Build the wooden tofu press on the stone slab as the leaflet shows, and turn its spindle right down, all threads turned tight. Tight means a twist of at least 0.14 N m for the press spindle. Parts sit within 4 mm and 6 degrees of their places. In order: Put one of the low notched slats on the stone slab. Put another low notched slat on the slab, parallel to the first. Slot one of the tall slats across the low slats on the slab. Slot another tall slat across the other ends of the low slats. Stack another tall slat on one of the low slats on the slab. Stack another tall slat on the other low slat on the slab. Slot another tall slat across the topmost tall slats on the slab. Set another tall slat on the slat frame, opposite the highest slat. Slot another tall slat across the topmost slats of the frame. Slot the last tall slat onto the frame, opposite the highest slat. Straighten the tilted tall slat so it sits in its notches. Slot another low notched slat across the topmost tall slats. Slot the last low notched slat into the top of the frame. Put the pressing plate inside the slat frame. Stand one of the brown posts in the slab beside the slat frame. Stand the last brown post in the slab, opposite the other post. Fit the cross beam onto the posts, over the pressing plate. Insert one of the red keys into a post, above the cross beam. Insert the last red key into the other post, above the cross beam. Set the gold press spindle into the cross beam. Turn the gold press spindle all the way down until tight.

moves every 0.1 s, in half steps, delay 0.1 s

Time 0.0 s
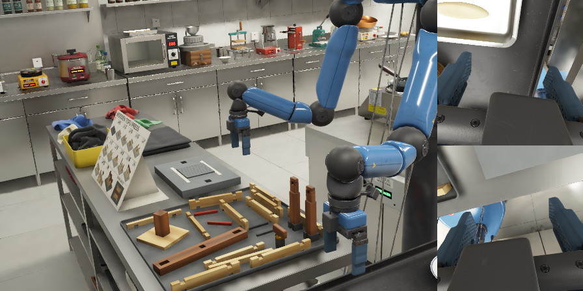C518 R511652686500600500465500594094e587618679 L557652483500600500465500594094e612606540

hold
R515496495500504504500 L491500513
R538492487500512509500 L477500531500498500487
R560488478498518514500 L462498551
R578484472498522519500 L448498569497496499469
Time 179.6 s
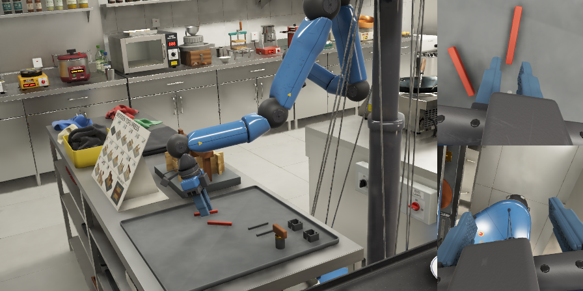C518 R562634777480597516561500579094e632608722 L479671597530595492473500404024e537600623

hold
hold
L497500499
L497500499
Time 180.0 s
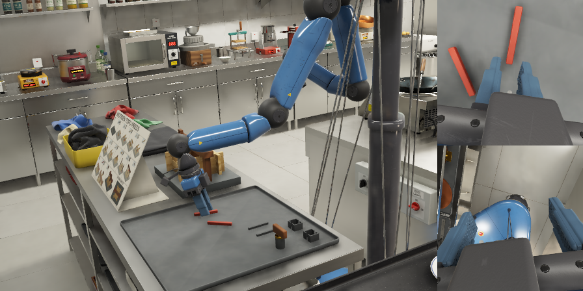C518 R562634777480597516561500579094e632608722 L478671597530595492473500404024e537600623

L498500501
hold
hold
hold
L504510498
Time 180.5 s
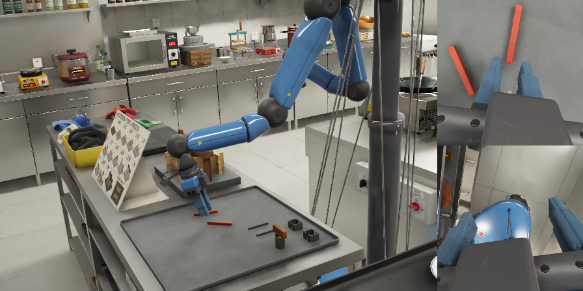C518 R562634777480597516561500579094e632608722 L478671597529595492473500404024e536600623

L507520497
L510526498499498498500
L510528498
L508526498
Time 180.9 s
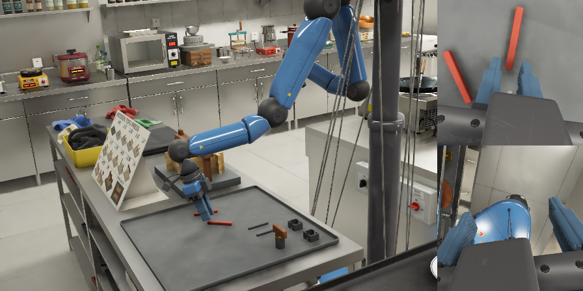C518 R562634777480597516561500579094e632608722 L480677596530595492474500404024e536599622

L508520498500500500476
L504510498
hold
L500500500
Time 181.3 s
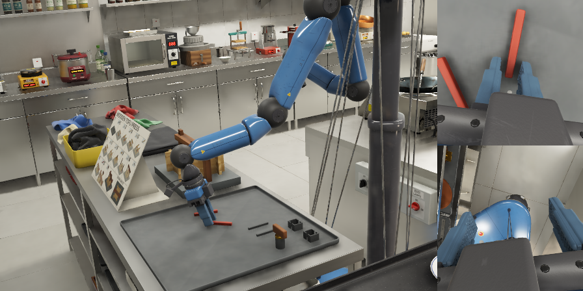C518 R562634777480597516561500579094e632608722 L481680596530595492474500404024e536599622

hold
hold
hold
hold
hold
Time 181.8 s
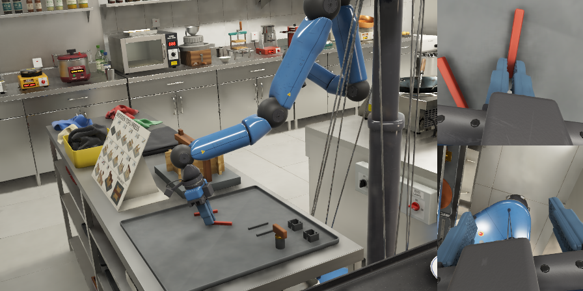C518 R562634777480597516561500579094e632608722 L481680596530595492474500404009e536599622

hold
L500496500
L501486502501502502500
L503474507503504501500
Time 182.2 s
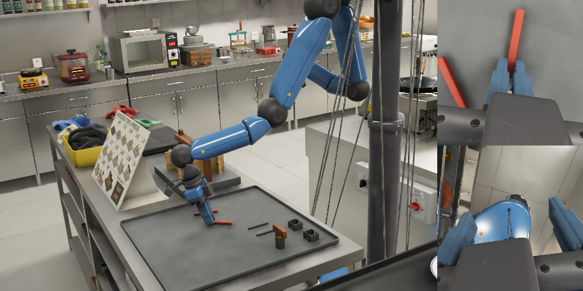C518 R562634777480597516561500579094e632608722 L481678596530595492473500404009e537600623

L509466524504512500500
L514464544505520502500
L521466568509532505500
L526468587511542506500
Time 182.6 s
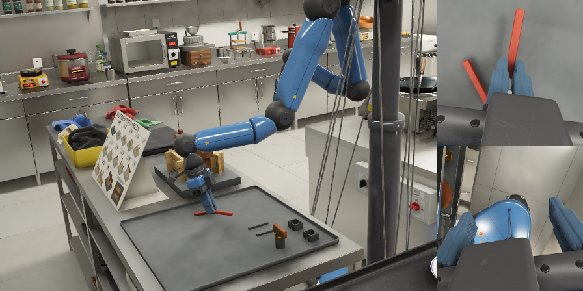C518 R562634777480597516561500579094e632608722 L483671605526596492458503409009e546604627

L531468603514548507500
L530468610514552507500
L527466613512554507500
L526466616511554508500
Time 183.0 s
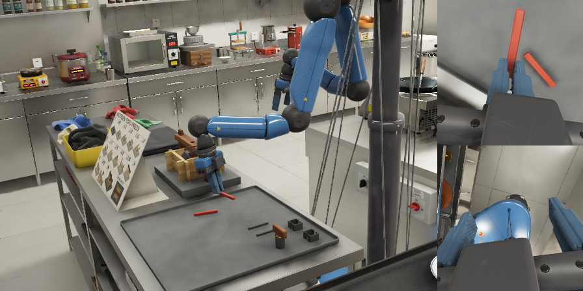C518 R562634777480597516561500579094e632608722 L490663629517598492427507432009e559609634

L524466617511554508500
L521464616508556507500
L517462616506556508500
L512462616506556508500
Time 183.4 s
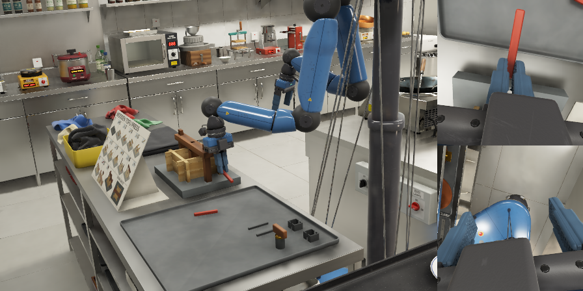C518 R562634777480597516561500579094e632608722 L494655654507599491405504468009e566610638

L506462616503556507500
L501462619502556508500
L496462619500556509500
L492464619497556508500
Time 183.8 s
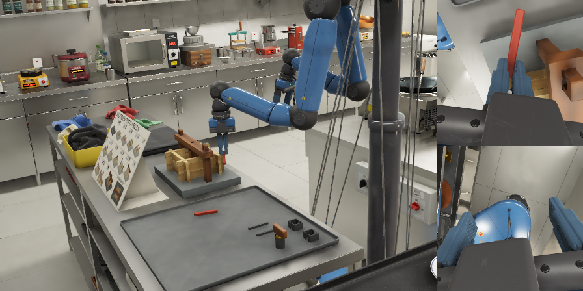C518 R562634777480597516561500579094e632608722 L495647680496600491401497510009e562609644

L485468618496556506500
L476470618496558506500
L468474615494558507500
L461478614492558506500
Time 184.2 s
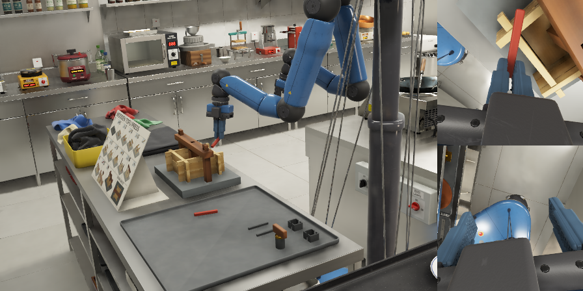C518 R562634777480597516561500579094e632608722 L489640705487599490415494552009e553604658

L452484609490556507500
L444490602492554506500
L442498589491548504500
L444504575493542503500
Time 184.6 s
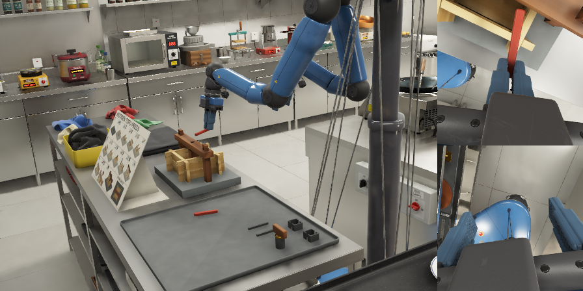C518 R562634777480597516561500579094e632608722 L478638727480597489442498582009e542593675

L455504554495532503500
L468504535496520502500
L482504517498510501500
hold
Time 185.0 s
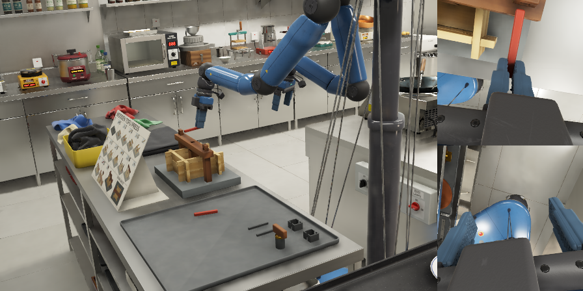C518 R562635777480597516561500579094e632608722 L470640736477597489457500590009e537585683

hold
hold
hold
hold
L502502499
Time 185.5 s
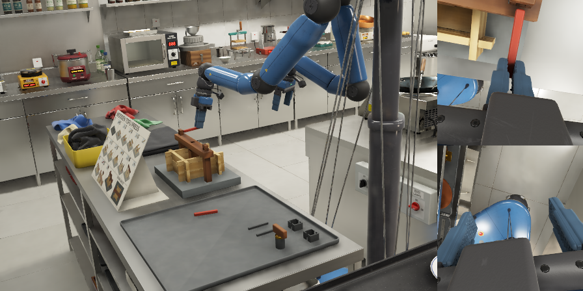C518 R562634777480597516561500579094e632608722 L470640736477597489457500590009e537585682

L503506501500502500500
L500506500
L496502497
L490500493
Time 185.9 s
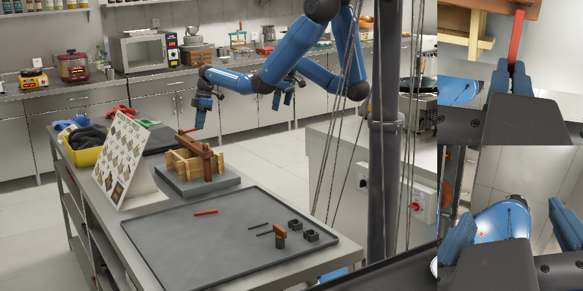C518 R562634777480597516561500579094e632608722 L470641736477597489458500591009e537585682

L486502493
L483502492
L485500492
L491500495
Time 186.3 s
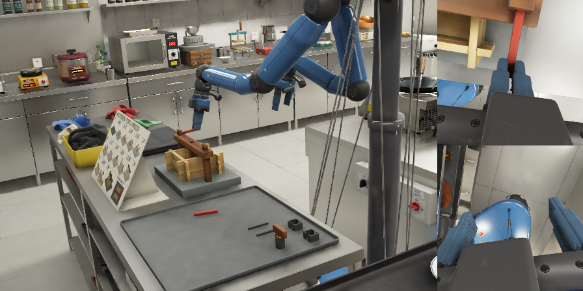C518 R562634777480597516561500579094e632608722 L467641734477597489458500591009e535584682

hold
hold
hold
L486502493
L474502488
